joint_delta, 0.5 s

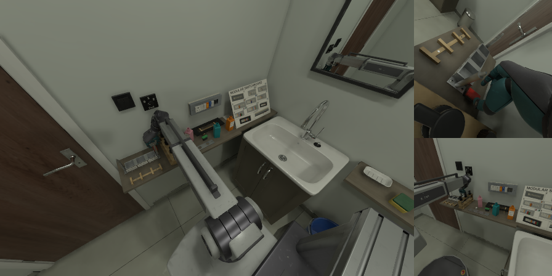R joints 6 89 162 -146 82 84, 713 31 73, 15 -8 -99, 10 99 -6, 17, tips 15 23 122, 15 72 123, 6 36 87, -8 32 78, -18 32 71. Torso joints 649. Base. Camera 17 121 770, 55 -43 -72, -62 -79 0

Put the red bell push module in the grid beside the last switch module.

R498471508487472491501t500500500i500501500m500500500r500500499l500500501 B500500500
